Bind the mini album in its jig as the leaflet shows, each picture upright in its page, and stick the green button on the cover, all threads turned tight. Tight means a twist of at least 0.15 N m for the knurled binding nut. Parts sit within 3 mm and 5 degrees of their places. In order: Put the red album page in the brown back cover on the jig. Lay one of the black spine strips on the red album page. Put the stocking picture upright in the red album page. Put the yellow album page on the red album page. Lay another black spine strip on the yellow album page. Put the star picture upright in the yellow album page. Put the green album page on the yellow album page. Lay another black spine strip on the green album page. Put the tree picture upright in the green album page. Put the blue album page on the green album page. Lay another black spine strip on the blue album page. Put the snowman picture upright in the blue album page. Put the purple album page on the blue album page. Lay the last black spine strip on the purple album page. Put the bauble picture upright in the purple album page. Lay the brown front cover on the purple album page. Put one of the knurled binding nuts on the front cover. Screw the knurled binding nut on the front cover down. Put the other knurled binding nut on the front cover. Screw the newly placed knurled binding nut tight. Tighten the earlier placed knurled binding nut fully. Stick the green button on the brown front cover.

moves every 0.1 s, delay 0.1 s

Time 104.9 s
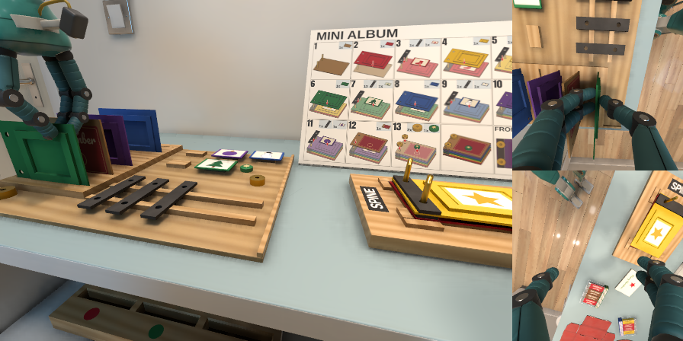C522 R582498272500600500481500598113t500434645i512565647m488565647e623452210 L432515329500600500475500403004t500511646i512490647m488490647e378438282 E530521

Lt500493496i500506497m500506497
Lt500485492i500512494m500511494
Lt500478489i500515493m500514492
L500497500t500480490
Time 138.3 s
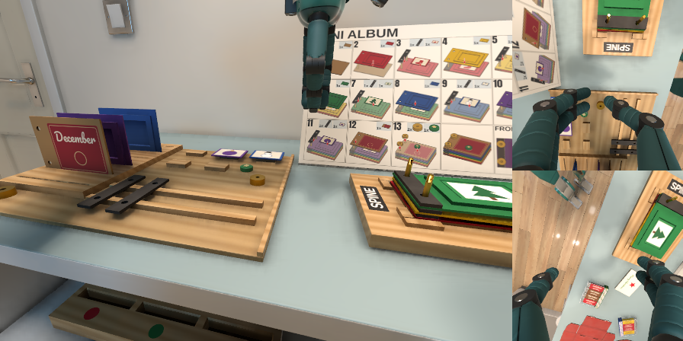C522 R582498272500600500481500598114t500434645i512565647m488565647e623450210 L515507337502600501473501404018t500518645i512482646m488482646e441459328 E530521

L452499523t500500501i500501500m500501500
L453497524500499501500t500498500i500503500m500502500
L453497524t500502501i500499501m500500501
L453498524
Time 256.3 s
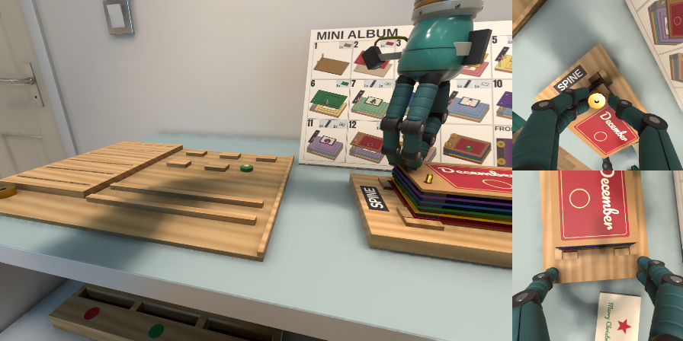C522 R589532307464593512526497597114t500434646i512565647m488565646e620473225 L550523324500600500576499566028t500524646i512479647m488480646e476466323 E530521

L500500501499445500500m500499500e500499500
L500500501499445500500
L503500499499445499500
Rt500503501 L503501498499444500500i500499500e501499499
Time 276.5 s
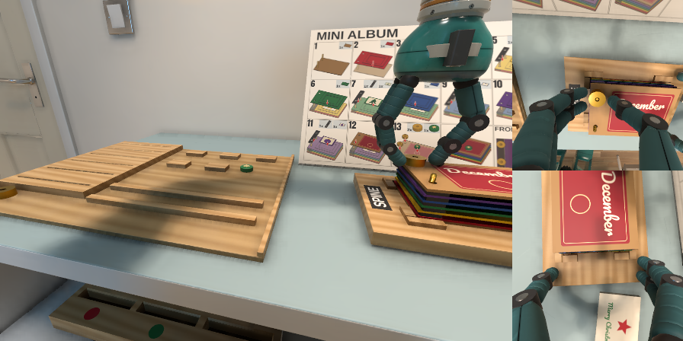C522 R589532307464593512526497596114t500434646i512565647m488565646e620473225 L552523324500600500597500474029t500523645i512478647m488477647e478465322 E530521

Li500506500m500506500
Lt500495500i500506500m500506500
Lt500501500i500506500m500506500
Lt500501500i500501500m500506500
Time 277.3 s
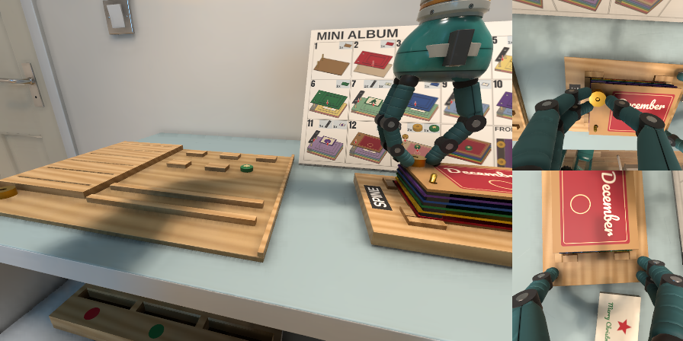C522 R589532307464593512526497596114t500434646i512565647m488565646e620473225 L552523324500600500596500473017t500519645i512484647m488486647e478465322 E530521

L501500500501543500500t500495499i500505499m500503499
L501500500501553500500t500496499e500499500
L500500500501555500500i500506498
L500500500501556500500t500496499i500506498m500504499
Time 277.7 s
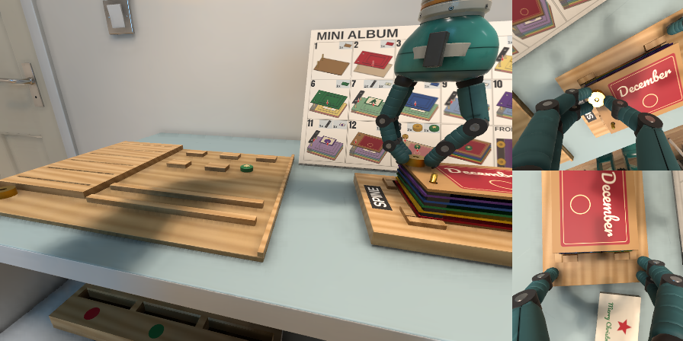C522 R589532307464593512526497596114t500434645i512565647m488565646e620473225 L552523324500600501561500421014t500517645i512484647m488487646e478465322 E530521

L500500500500555500500
L500500500500555501500t500495498e501498500
L501500500501556501500
L501500500501556500500
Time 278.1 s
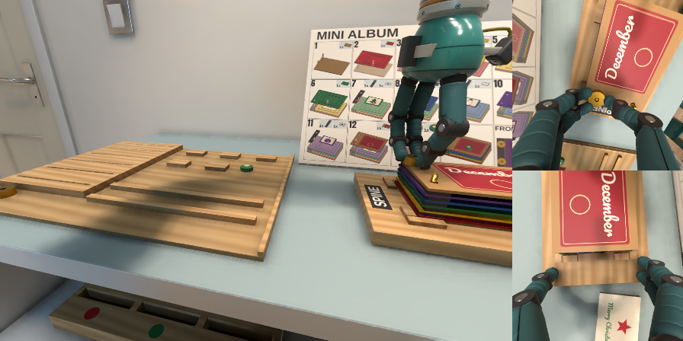C521 R585527309464593512526497597114t500434645i512565647m488565646e616468227 L548518326500600500472500404015t500517645i512484647m488487647e474460324 E530521

L500500500501555500500
L500500500501555500500e499499500
L501500500501556500500
L501500500501556500500
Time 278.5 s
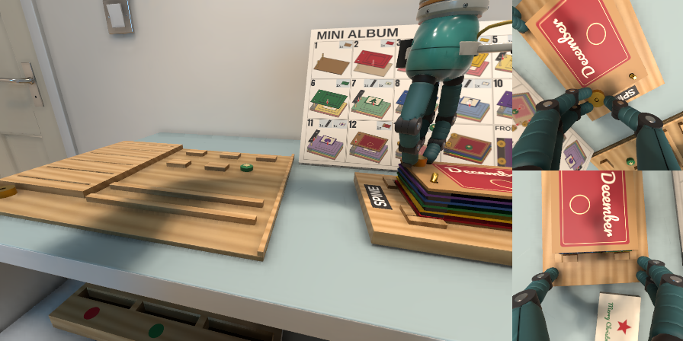C522 R589532307464593512526497596114t500434645i512565647m488565646e620472225 L552523324500600500410500457015t500517645i512484647m488487647e478465322 E530521

L500501500501555500500
L501500500501555500500e500498500
Rt500502501 L501500500501555501500
L500500500501555501500
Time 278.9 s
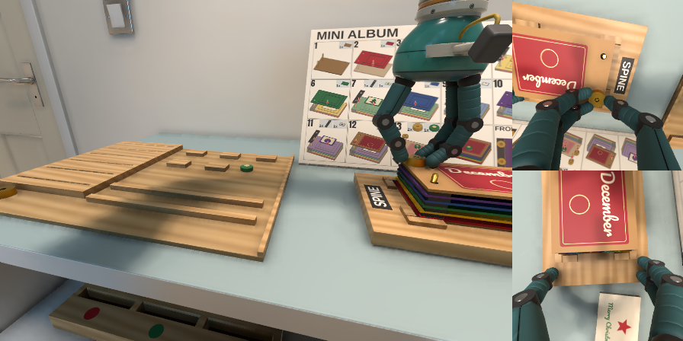C522 R589532307464593512526497596114t500434645i512565647m488565646e620473225 L552523324500600501407500537015t500518645i512484647m488487647e478466322 E530521

L500500500500556500500
L500500500501556500500e500499500
L500500500501555500500
L500500500501555500500
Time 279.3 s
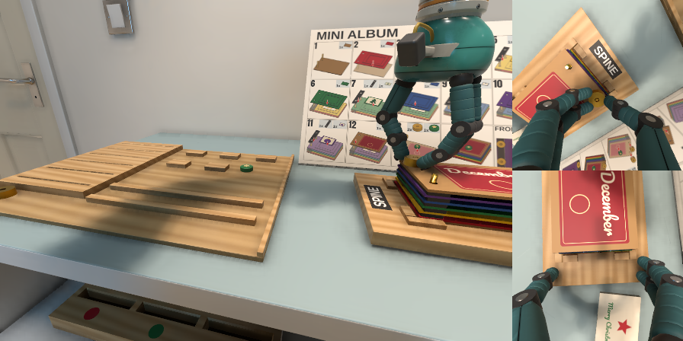C522 R589532307464593512526497596114t500434646i512565647m488565646e619473225 L552523324500600500466500594015t500518645i512484647m488487647e478466322 E530521

L500500500501556500500
L500500500501556501500e501498500
L500500500501555501500
L501500500501555500500
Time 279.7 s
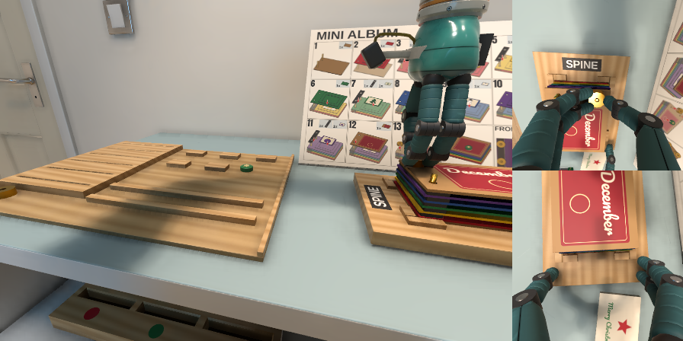C522 R589532307464593512526497596114t500434646i512565647m488565646e620473225 L552523324500600500537500593013t500517645i512486646m488488646e478466322 E530521

L501500500501555500500
L500500500501555500500e499498500
L500500500501552500500
L501500501501533500500
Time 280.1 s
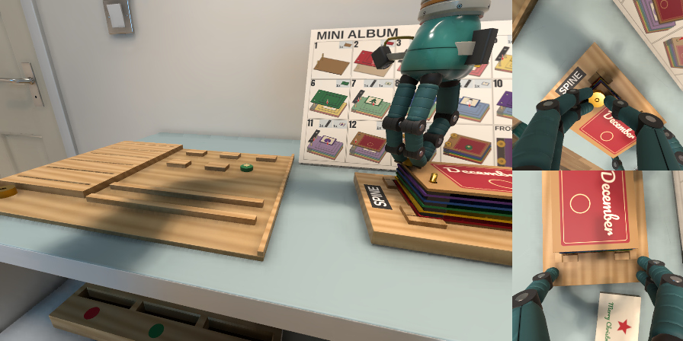C522 R589532307464593512526497596113t500434646i512565647m488565646e620472225 L552523324500600500596500527014t500517645i512485647m488487647e478466322 E530521

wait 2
L500500500
hold
Lt500496499i500503499m500503499
Lt500499500i500501500m500501500
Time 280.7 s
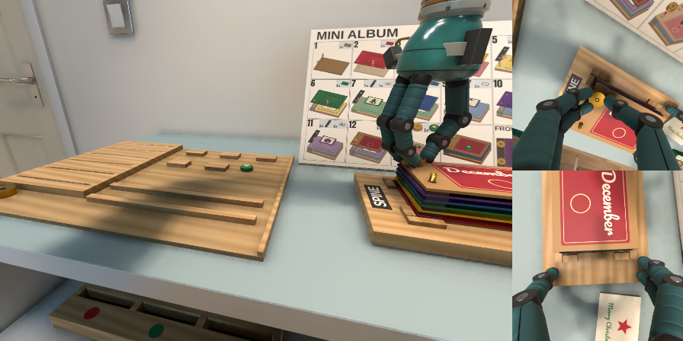C522 R589532307464593512526497596113t500434646i512565647m488565646e620473225 L552523324500600501599500517015t500518645i512485647m488487647e478466322 E530521

Rt500501501 L500500500499499500500t500501500i500499500m500499500
Rt500501500 L500500500499496500500t500502500i500498500m500498500
L500501500500491500500t500503500i500497500m500496500
L501501500500473500500t500504500i500496500m500495500
L501500501499455500500t500505500i500493500m500492500e500498500
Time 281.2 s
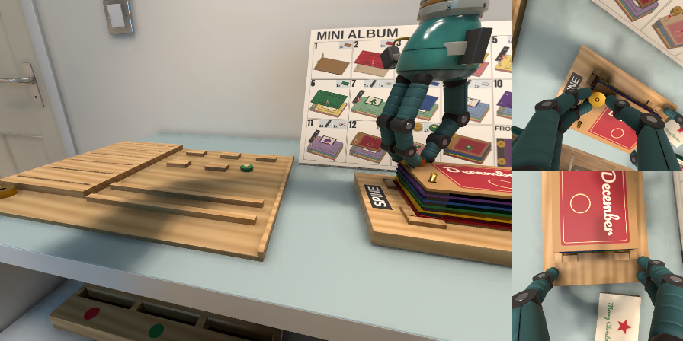C522 R589532307464593512526497596114t500434645i512565647m488565646e620473225 L552523324500600500596500529020t500521646i512482647m488484647e478466322 E530521

L500500501499447500500t500502500i500495500m500494500
L500500501499446500500i500497500
L500500500499446500500
Rt500501501 L500500500499445500500e500498500
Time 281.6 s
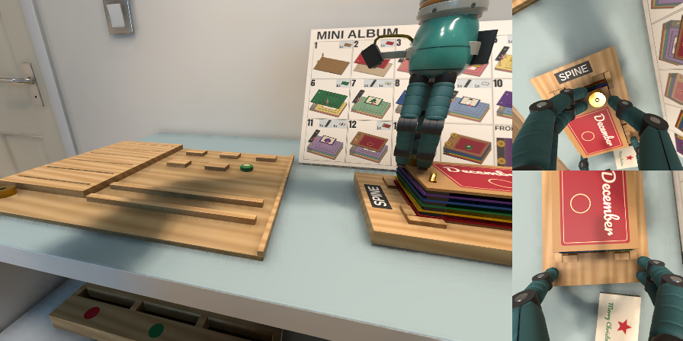C522 R589532307464593512526497596114t500434645i512565647m488565646e620473225 L552523325500600500556500583029t500524646i512477647m488478647e478466322 E530521

L500501500499445500500
L500500500499445500500
L500501500499445500500
L500500500499446500500e500498500
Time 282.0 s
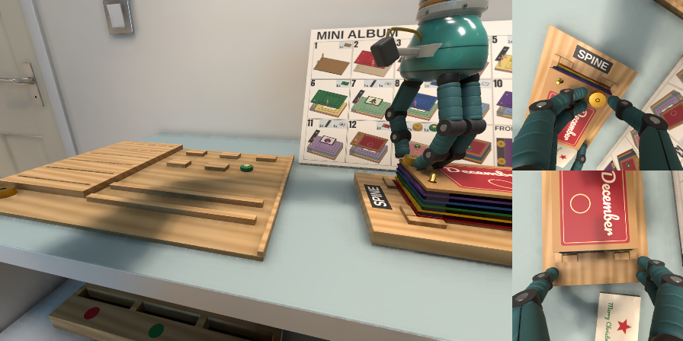C522 R589532307464593512526497596114t500434646i512565647m488565646e620473225 L552523325500600500476500597029t500523646i512477647m488477647e478466322 E530521

L500500500499446500500
L500500500499445500500
L500501499499445500500e500499500
L500500500499446500500
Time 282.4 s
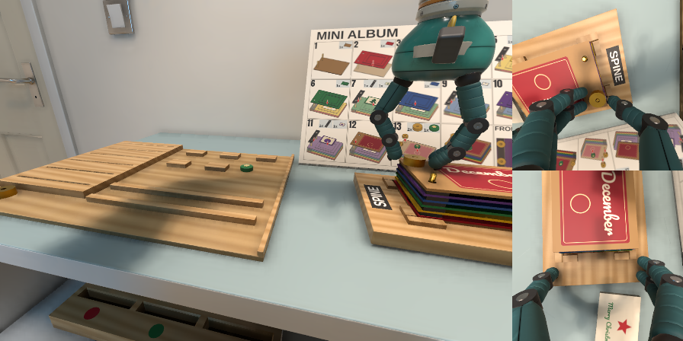C522 R589532307464593512526497596114t500434646i512565647m488565646e620473225 L552523324500600500408500539029t500523646i512477647m488477647e478466322 E530521

L500500500499445500500
Rt500501500 L500501500499445500500
L501500500499446500500e500498500
L501500500499446500500
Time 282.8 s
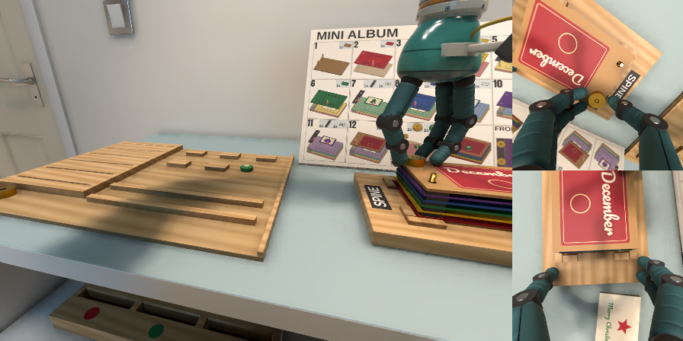C522 R589532307464593512526497596114t500434646i512565647m488565646e620473225 L552523324500600500409500459029t500523646i512477647m488477647e478466322 E530521

L500500500499445500500
L500500500499445500500
L501500500499445500500e500497500
L501500500499445500500
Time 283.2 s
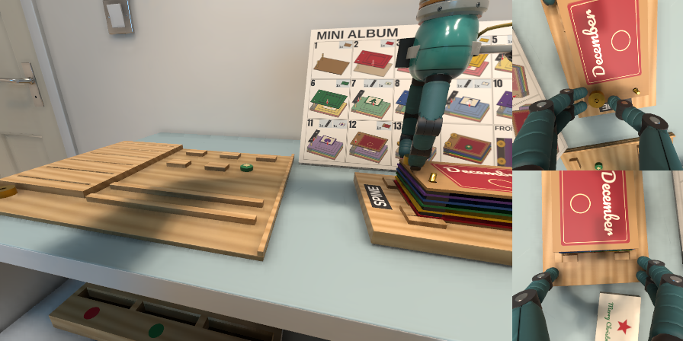C522 R589532307464593512526497596114t500434645i512565647m488565646e620473225 L552523324500600500468500405029t500523646i512477647m488477647e478465322 E530521

L501500500500445500500
L501500500500446500500
L501500500499446500500e500498499
Rm500500501 L500500501499445500500
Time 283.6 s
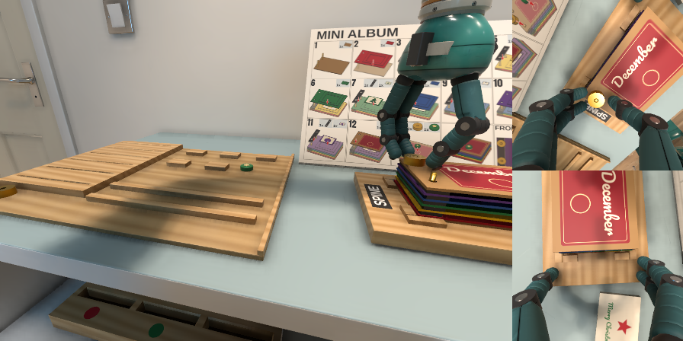C522 R589532307464593512526497596114t500434645i512565647m488565646e620472225 L552523324500600500548500412029t500523646i512477647m488477647e478465322 E530521

L500500501499445500500
L500502500499449500500
L501501500500468500500
Rm500500499 L501500500500489500500
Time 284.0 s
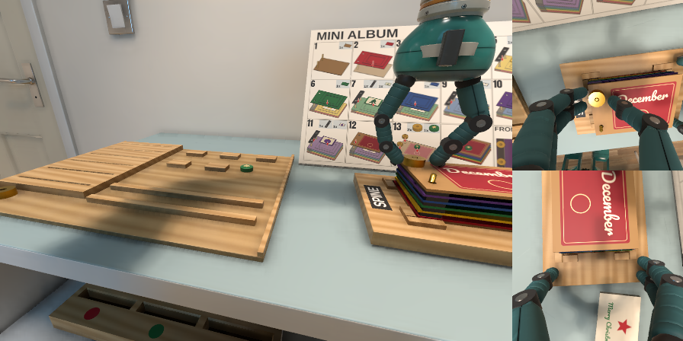C522 R589532307465593513526497596114t500434645i512565647m488565647e620473225 L552523324500600500595500470029t500523646i512477647m488477647e478466322 E530521

hold
hold
Lt500496500i500505500m500505500
Lt500495500i500506500m500506500
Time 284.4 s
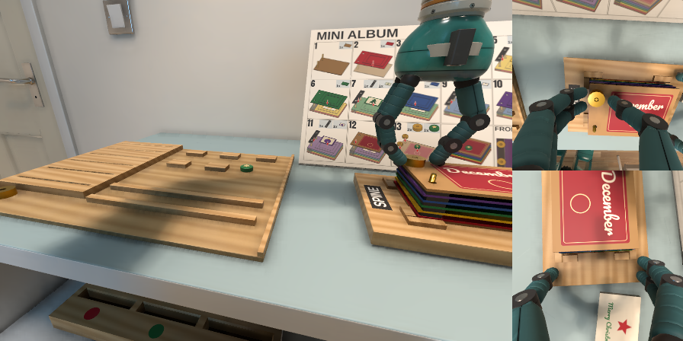C522 R589532307464593512526497596114t500434645i512565647m488565646e620473225 L552523324500600500596500474029t500523646i512477647m488477647e478466322 E530521

Lt500495500i500506500m500506500
Lt500495500i500506500m500506500
Lt500495500i500501500m500506500
Lt500500499m500503500
